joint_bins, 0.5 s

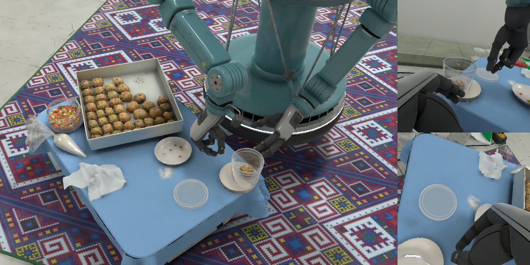R joints 36 13 -57 77 6 -79 129, 428 -94 77, -10 41 -91, 23 -87 -42, 0, tips 15 39 124, 16 57 125, 7 44 71. L joints 14 3 -46 42 21 31 44, 318 -11 39, 12 -76 -63, -99 -16 1, 92, tips 15 6 125, 21 -101 125, 4 -100 125. Torso joints 25. Camera 1102 39 851, -67 -18 -72, -28 96 2

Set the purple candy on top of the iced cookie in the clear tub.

140 141 104 150 129 122 87 0 128 128 128 128 128 128 128 128 128 128 128 128 127 128 128 128 244 128 128 128 128 128 128 128 128 128 128
